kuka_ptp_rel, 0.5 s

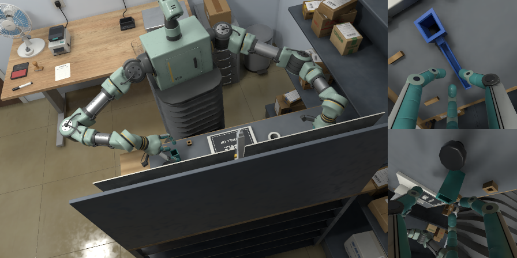R joints 33 71 -39 131 -99 76 27, 335 -199 951, 1 67 -74, -100 1 0, 63, tips 0 -70 147, 21 12 147, -21 12 147. L joints 72 46 -61 63 -145 121 140, 579 406 922, -2 -9 -100, -98 20 0, 30, tips 0 23 147, 20 -11 147, -20 -12 147. Torso joints 377. Base. Camera 1103 -262 2137, -56 13 -82, 40 91 -12

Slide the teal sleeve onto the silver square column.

R: PTP_REL {A1 -2.73, A2 -0.69, A3 -1.44, A4 -1.49, A5 -1.49, A6 -2.47, A7 -1.55}
R: GRIP(63.4)
L: GRIP(29.8)
